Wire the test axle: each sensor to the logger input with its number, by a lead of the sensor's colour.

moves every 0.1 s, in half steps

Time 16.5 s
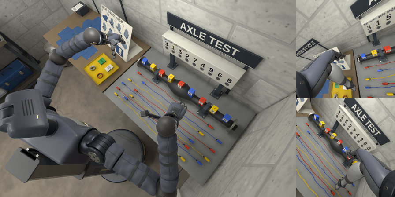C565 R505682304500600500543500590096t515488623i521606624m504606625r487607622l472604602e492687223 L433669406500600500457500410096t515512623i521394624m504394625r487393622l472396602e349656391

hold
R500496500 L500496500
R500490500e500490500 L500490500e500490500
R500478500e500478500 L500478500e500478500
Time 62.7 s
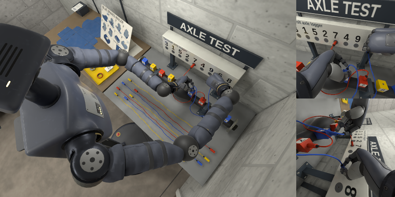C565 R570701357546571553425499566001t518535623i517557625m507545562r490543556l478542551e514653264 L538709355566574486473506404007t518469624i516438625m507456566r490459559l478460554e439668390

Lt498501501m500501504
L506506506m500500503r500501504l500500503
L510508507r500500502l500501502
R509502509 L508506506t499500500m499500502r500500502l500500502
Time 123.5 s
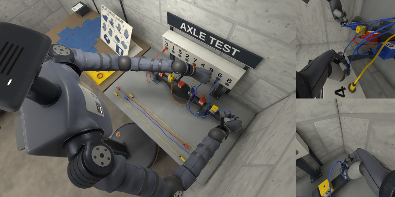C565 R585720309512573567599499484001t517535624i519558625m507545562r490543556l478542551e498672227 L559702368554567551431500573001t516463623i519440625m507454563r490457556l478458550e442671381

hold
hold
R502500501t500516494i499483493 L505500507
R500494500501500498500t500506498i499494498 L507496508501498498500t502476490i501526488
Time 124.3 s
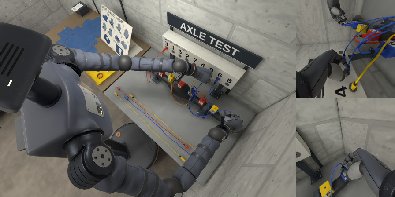C565 R585716309514574566599495484005t517533624i520561625m507545562r490543556l478542551e498672226 L560701369554567551431500573000t517463623i517441625m507454563r490457556l478458550e442671382

L510502519
R503498504498500499500t499498500i498501500m500499505r500500503l501498504
Ri497502500m500499506r500499504l500499503 L508502518
Rt498498500m500500506r500498507l501498506
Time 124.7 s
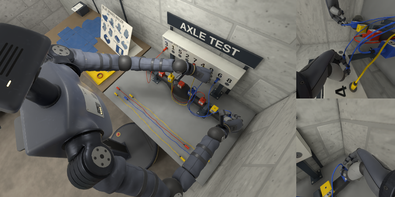C565 R585715309514574566599494485007t516531624i517563625m507544567r490542559l478540554e498672225 L560701369554567551431500573000t517463623i517441625m507454563r490457556l478458550e443671382

Rt499499501i498501500m500500506r500499504l500499503
Rt499499501i498501500m500500506r500501503l500500503
R503504506m500499504r500500502l500500502
R504506509i499500500m499500502
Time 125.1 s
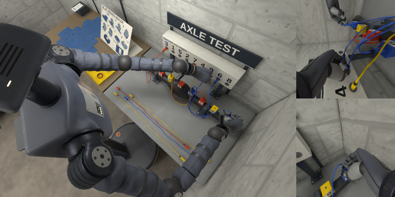C565 R585715310514574566599495485009t515530625i515564625m507543574r490541564l478539558e498672226 L560701369554567551431500573000t517463623i517441625m507454563r490457556l478458550e443671382

R504506509r500500502l501500501
Rr500499502l501500501
hold
hold
R504500505t500506500i501495500 L502500508t501477490i503526488
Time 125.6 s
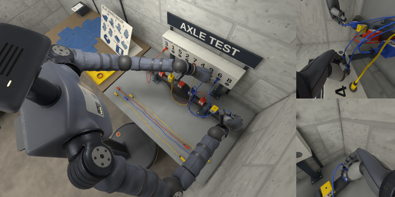C565 R585716310514574566599495485009t515530625i515564625m506543574r490540566l479539559e498672226 L560701369554567551431500573000t517463623i517440625m507454563r490457556l478458550e443671382

R505496503 L496500498500500500500t501484494i502518493
R505498503t500506500i501495500 L497500496t500495498i500506498
Rt500501499i500495500 Lt501500500i500499500
Ri500495500 Lt501502500i500498500
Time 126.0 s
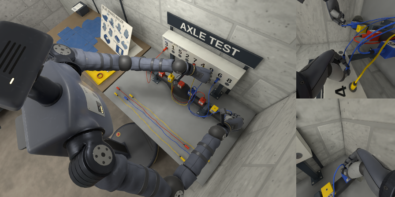C565 R586715311514574566599495485000t516535624i516557626m506544574r490540566l479539559e498672227 L560701368554567551431500573003t516464623i517438626m507454563r490457556l478458550e442671382

Ri500495500 Lt501503500i500498500
Ri500495500 Lt500503500i500498500
R500500500t500503499i501496498 Lt500502500
Rt500507498i501495497m501500497r500500497l500500498 Lt499503501i499499500m500501504r500502504l500502503
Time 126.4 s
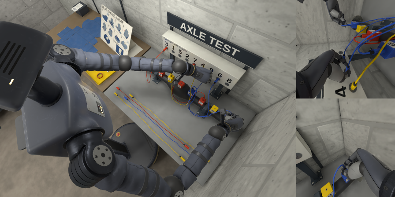C565 R586715311514574566599495485000t516534624i517553625m506544574r490540566l479539559e498672227 L560701368554567551431500573007t517467623i517436626m507455563r490457556l478458551e442671381

R498502499t500506499i501498498 Lt499504501i499499500m500502507l500501503
R497508496i500497499m500500497r500500497l500500497 Lt499504501i499499500m499502507r500502507l501502506
R499514493499500502500m500500497r500500497 L499500502i499499500m499500506r500500504l501501503
R498526492498500504500i500494499m500500497l500501498 Lm500500505r500500504
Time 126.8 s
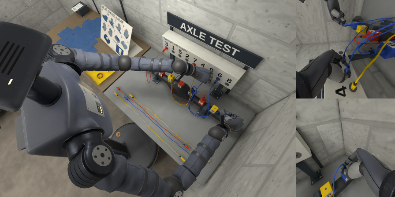C565 R586716310514574566599495485000t517537624i516553625m506544570r490540562l479539556e498672226 L559701368554567551431500573011t516471624i516434626m506457571r490459563l479460556e442671381

R497536494497500505500t499505499i501493498m500500497r500500497l500501498 Lt499501500m500500502l500500502
R496546495494500506500t497507498m500500497l500501498 Lm500500502r500500502
R495552493494500506500t497508497i501492497m500500497r500501497l500501498 L504502500500500500500r500500502
R491562491492500507500t498510497i501491497m500500497l500501498 Lr500501501l500500502
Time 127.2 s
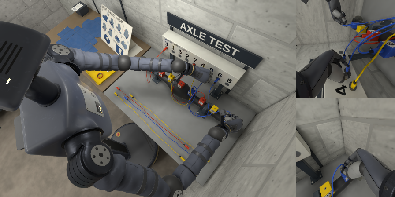C565 R586718310514574566599495485000t518537624i517552625m506544566r491541559l478541553e498672227 L559701368554567551431501573011t515472624i516434626m506457574r490459565l478460558e442671382

R490572488491500509500t498510497i502490496r499501498l500501498 Lr500501501
R490574488m500501498r499501498l500501498
Ri501490496
hold
Rr500502499
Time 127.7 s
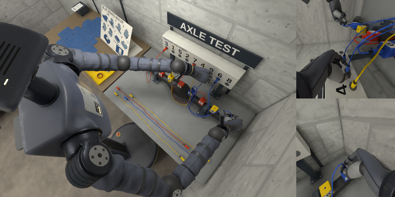C565 R586718310514573566599495485000t520537624i518553625m506545563r490542556l478542551e498672228 L558701368555567551431501573011t515472624i516434626m506457574r490460566l478461559e442671381

L511506501
hold
L513508500
L516508500
L518510500
L518510500
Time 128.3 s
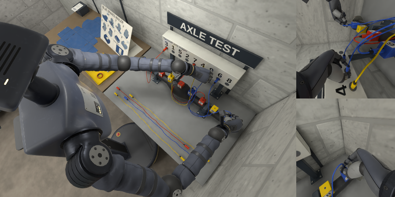C565 R586718310514573566599495485000t520537624i518553625m506545563r490543556l478542551e498672228 L559701368555566551431501573011t515472624i516434626m506457574r490460566l478461559e443671381

hold
hold
hold
R493554492491502509500t496512496i500487495
R493540492492500507500t497519493i502481491e497502496
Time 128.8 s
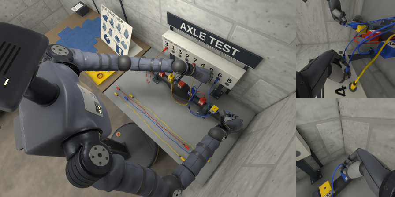C565 R586718310514574566599495485000t520538624i517553625m506545563r490543556l478542551e498672228 L560701368555567551431501573011t515472624i516434626m506457574r490460566l478461559e443671381

R494544490t498520492i503479490e496502498
R492552489e496504503 L507502499
R490558488494502508500
R489562487
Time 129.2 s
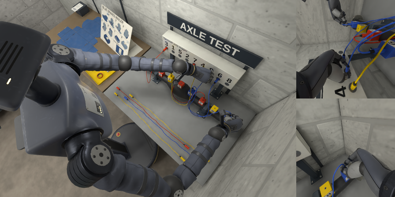C565 R586718310514574566599495485000t520539623i518551624m506545563r490543556l478542551e499671227 L560702368554567551431501573011t515472624i516434626m506457574r490460566l478461559e443671381

R489568487491502509500
R489574487490500510500
R488580484489500512500
R486586484
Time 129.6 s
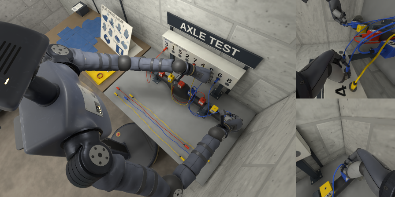C565 R586718310514574566599495485000t521539623i518551624m506545563r490543556l478542551e499671228 L560701368555567551431501573011t515472624i516434626m506457574r490460566l478461559e443671381

hold
hold
hold
R488538471m500500499 L503496490
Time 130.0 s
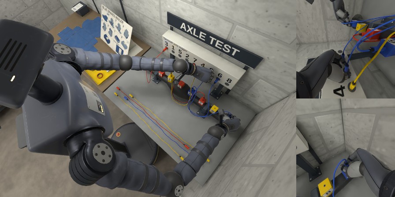C565 R585724312511576565599497486000t525545621i518552625m506545563r490543556l478542551e498673229 L561702370554567551431501573011t515472624i516434626m506457574r490460566l478461559e443671381

R490538472
hold
R492536473 L501500494
R493526478495502504500 L495488488500498500500
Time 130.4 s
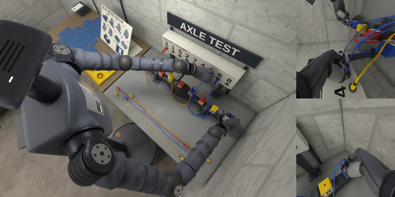C565 R585724312511576564599497486000t525545621i518552625m506545562r490543556l478542551e498673230 L561702369554567551431501573011t515472624i516434626m506457574r490460566l478461559e443671381

R497514485498502504500t495509496i502484493 L486472479500496500500
R497502494499500502500t498503499i500495498 L477454472500494500500
R499492497500500500500t500499500i500501500 L464444465502490501500
R499490497503500499500t501498500i501502500 L443448463502484501500
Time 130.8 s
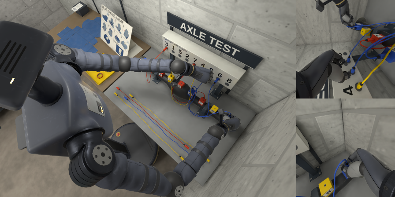C565 R585724312511576564599498486000t524544621i517554625m506545562r490543556l478542551e498673230 L556693364552567553428500570011t515472624i516434626m506457574r490460566l478461559e441673380

R500492496503500499500t500497500i501502500 L422458463500478500500
R498496499t500496500i501503500 L406480472500472500500
R499498502t495488502i499510500m500499505r500498504l501498503 L400504483500468500500
Rt492486503i498512500m500499506r500499503l500499503 L400520487500466500500
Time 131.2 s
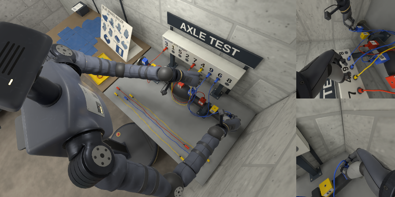C565 R585723312511575565599498486000t524538622i518559625m506544564r490543557l478542552e498673230 L537688358541567562417501555011t515472624i516434626m506457574r490460566l478461559e432682376

R500498500t493491502i498507500m500501507r500498506l500498505 L402526488502466501500
R498484492t495496501i498502500m500500506r500499504l500499503 L403528487502466501500
R494466481498498499500m500500502r500500504 L401528486500466500500
R493444478493496496500m500500502r500500502l501500502 L401528486500466500500
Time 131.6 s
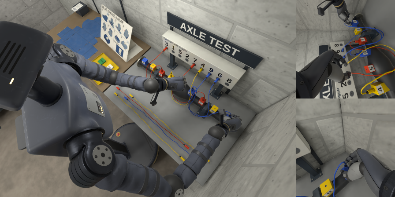C565 R585719310511575565599497486012t516528624i515566625m507544571r490541563l478540556e498671227 L516694356525567570406501533011t515472624i516434626m506457574r490460566l478461559e419690369

R491428479488494496500m500500502r500500502 L401528486501466503500
R484426475482490491500r500500502e513460450 L402530488501466503500e445522468
R474440463478484486500m500500502r500500502l500500502 L403532491502466501500e443518472
R462470452475482482500t499500500r500499501 L404538496502466501500e439516474
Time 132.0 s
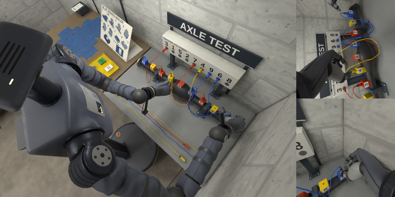C565 R582705304512582556599489494012t516528624i515566625m507544573r490541565l479540558e500664216 L494699354508567574400501509011t515472624i516434626m506457574r490460566l478461559e406695362

R456498442475480482500r500499501 L407542500501466503500e438512476
R453518439476480481500 L410550506501466503500e437508482
R453526439477480479500 L416558514500466500500
R452530441476480481500 L421564524500466500500
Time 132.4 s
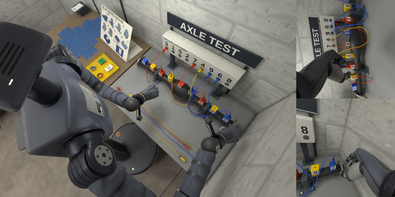C565 R572707291518589543596475512012t515528624i515566625m507544574r490540566l478540559e494659202 L475709355489567573401501484011t515472624i516434626m506457574r490460566l478461559e392697359

R456530442476480481500 L424566527501466503500
R462530448474482481500 L426566528501466503500
R465532454472482485500 L427566527500466500500
R471532462471484487500 L427566527500468500500
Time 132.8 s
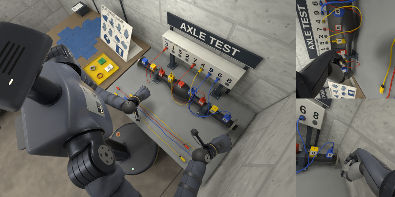C565 R564713279525593528589467530012t515528624i515566625m507544574r490540566l478540559e488655193 L458723361471567568408501460011t515472624i516434626m506457574r490460566l478461559e380697357

R474534468469486486500 L426566528500468500500e458492498
R479534471466488487500 L428566529500468500500
R482532474467488489500 L431566527500468500500
R483532477467488489500 L443564522499474502500
